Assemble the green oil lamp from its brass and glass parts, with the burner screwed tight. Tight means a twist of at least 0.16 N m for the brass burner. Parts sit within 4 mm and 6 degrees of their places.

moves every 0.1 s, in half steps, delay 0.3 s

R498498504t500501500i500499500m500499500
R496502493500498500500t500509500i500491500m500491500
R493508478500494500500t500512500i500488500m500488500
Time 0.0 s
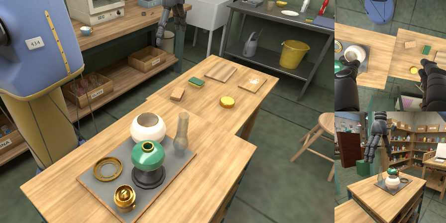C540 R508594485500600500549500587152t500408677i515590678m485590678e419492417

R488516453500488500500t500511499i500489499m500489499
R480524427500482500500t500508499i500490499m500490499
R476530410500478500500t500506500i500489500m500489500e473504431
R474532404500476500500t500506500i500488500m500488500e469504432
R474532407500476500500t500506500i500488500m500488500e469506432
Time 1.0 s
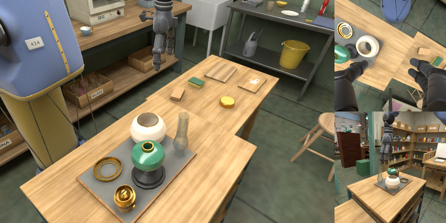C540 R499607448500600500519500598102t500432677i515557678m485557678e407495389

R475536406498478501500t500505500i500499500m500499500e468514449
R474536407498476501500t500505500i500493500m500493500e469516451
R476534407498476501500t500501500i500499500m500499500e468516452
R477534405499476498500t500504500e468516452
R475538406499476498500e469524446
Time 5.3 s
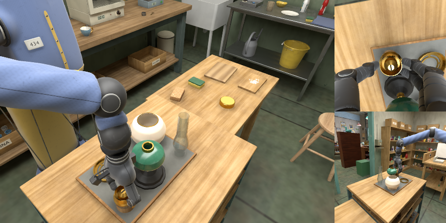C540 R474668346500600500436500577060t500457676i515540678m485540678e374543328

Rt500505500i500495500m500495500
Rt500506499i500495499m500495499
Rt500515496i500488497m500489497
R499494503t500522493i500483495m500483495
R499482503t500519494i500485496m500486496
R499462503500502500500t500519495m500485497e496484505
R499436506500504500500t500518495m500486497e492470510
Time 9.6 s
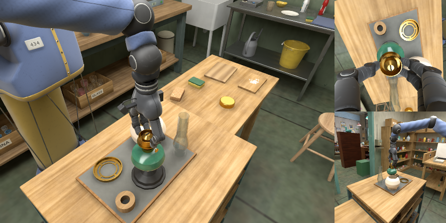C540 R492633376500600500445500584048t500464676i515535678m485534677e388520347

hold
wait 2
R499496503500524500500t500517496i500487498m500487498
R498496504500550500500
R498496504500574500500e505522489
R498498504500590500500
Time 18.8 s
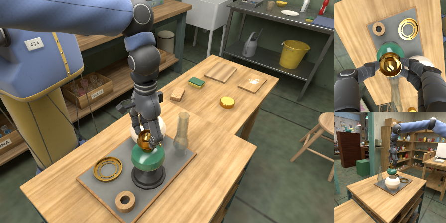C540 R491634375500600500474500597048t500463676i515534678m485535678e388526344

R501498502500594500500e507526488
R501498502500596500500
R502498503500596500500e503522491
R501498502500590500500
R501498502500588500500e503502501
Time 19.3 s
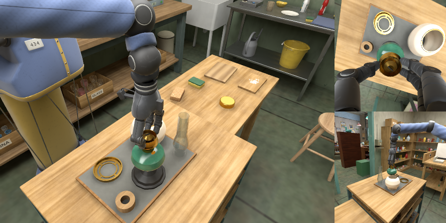C540 R491634376500600500552500585049t500463677i515534678m485535678e389531341

R501498502500588500500e502488506
R501498502500588500500
R501498502500588500500e503516493
R500498500500586500500e502512496
R500498500499588498500e502504499
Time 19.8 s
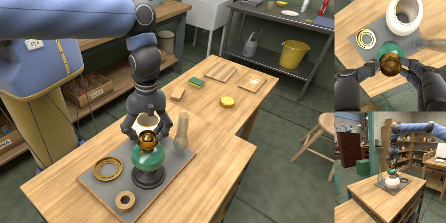C540 R491634376500600500598500518049t500463677i515534678m485535678e389532341

R498498501499592498500
R498498501500586500500e503516493
R500498500500554500500
R498498501500520500500
hold
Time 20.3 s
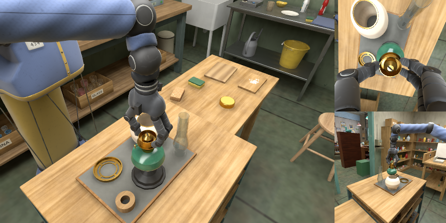C540 R492634376500600500580500440049t500463677i515534678m485535678e389535340

hold
R499496503500500500500
hold
hold
hold
R499496503500500500500
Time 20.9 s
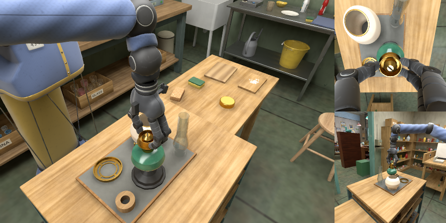C540 R492634376500600501574500432048t500463677i515534678m485535678e389535340

hold
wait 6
Rt500513497i500491498m500490498e502496503
R498498501497498499500t500505499i500496499m500496499e500486507
R498498501497496499500t500499500i500501500m500501500e501482509
R498498501498492501500t500498500i500502500m500502500e502490506
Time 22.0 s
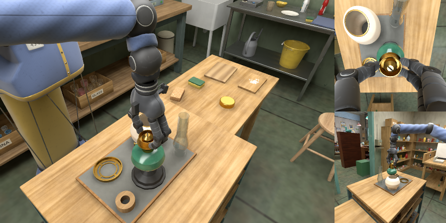C540 R492634376500600501574500432049t500463677i515534678m485535678e389534340

R498498501500474500500t500497500i500503500m500503500e503504501
R498498501500452500500t500497500i500504500m500504500
R498496501500430500500t500497500
R499496506500414500500t500499500i500503500e501484509
R499496506500406500500i500502500m500502500
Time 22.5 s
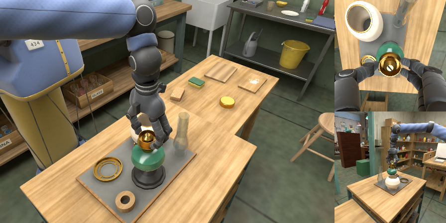C540 R491634375500600500589500455057t500458677i515538678m485538678e389531341

R499496506500404500500i500502500
R499498503500404500500e499482510
R498498501500402500500
R499494503499400498500e500478514
R499496503500400500500
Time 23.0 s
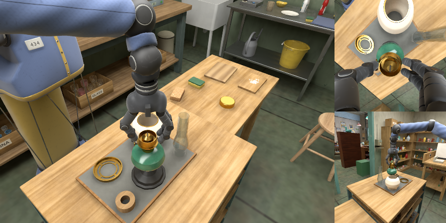C540 R492634376500600500591500541060t500458677i515540678m485541678e389526344

R501496504500400500500e503478515
R499498503500400500500
R498498504499400498500e501478516
R498496504499400498500
R498496504500400500500e503476519
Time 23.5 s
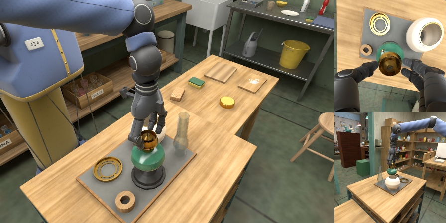C540 R492634376500600500530500595060t500458677i515540678m485541678e389519348

R499496503500402500500
R499496503500402500500
R499498503500400500500e503476522
R499496503499400498500
R499496503499400498500
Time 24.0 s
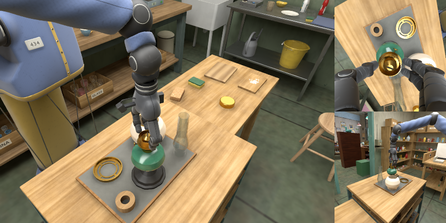C540 R491634376500600500441500581060t500458677i515540678m485541678e388512353

R499496503500400500500e506474527
R499498503500402500500
R501496504500400500500
R498496504499398498500e507472532
R498496504499398498500
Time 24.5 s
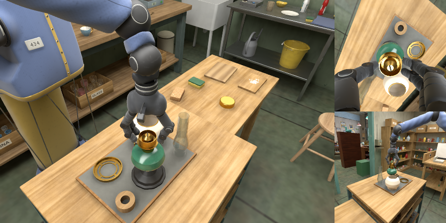C540 R492634376500600500400500500060t500458677i515540678m485541678e389504361

R498496504500400500500
R499498503500402500500
R501496502500404500500e506490516
R499496503500404500500e505502504
R498498501500404500500e503506498
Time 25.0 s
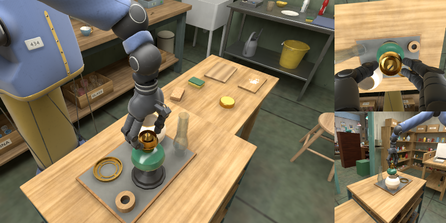C540 R491634376500600500442500419060t500458677i515540678m485541678e390496370

R498498501500404500500e504506495
R499496503500418500500t500505500i500496501m500496501e504508492
R499496506500454500500e504514488
Rt500505500i500495500m500495500e503518483
Rt500499500i500495500m500495500e503520479
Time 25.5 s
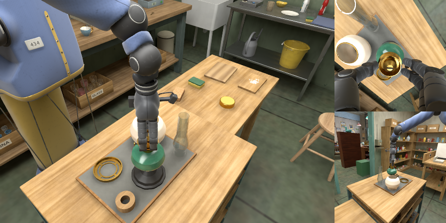C540 R492634375500600500524500403059t500459677i515540678m485540678e390495371

R499498503500510500500t500504499i500497499m500497499e503526472
R499498503500530500500t500512497i500492498m500492498e502532467
R499498503500552500500t500521495i500487497m500487497
R499498503500576500500t500521494i500486497m500486497
R499496503500594500500t500521494i500485496m500485496
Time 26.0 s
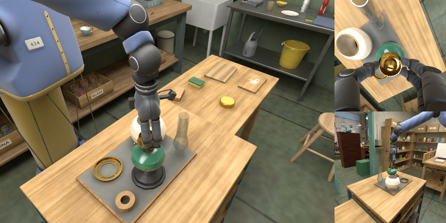C540 R492634376500600500521500402050t500462676i515534678m485535678e389500365

R499498503500598500500t500520495i500486497m500486497
R499496503500600500500t500518495i500487497m500487497
R499496503498602501500i500488497m500488497e506532477
R498496504500600500500t500516496i500489498
R499498506500598500500
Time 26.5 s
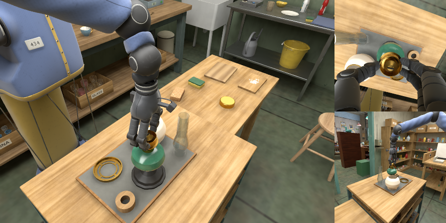C540 R492634376500600500442500419048t500464676i515534678m485534678e388509356

R498498504500600500500m500489498e507532481
R498496504500600500500
R499498506500600500500
R499498506500600500500e507532481
R499498506500598500500t500515496
